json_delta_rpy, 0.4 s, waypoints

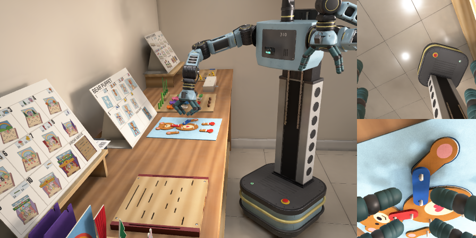R 587 -173 817, 27 11 -96, -39 92 0, 25, tips 19 -21 109, 19 20 109, -19 21 109, -19 -21 109. L 343 357 1085, 0 0 -100, 24 -97 0, 112, tips 19 66 131, 19 -66 131, -19 -66 131, -19 66 131. Base. Camera 1392 929 1343, -53 -77 -37, -81 59 -7

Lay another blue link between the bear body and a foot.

{"right": {"position": {"x": -119.1, "y": -125.6, "z": 17.8}, "rotation": {"roll": 0.0, "pitch": 0.9, "yaw": -26.3}, "thumb": {"thumb_x": 0.0, "thumb_y": 0.6, "thumb_z": -0.1}, "index": {"index_x": 0.0, "index_y": 0.1, "index_z": -0.1}, "middle": {"middle_x": 0.0, "middle_y": 0.3, "middle_z": 0.1}, "ring": {"ring_x": 0.0, "ring_y": -0.1, "ring_z": -0.1}}, "left": {"position": {"x": -0.5, "y": -0.8, "z": 0.5}}, "base": {"forward": 0.0, "left": 0.1, "turn_left": 0.0}}
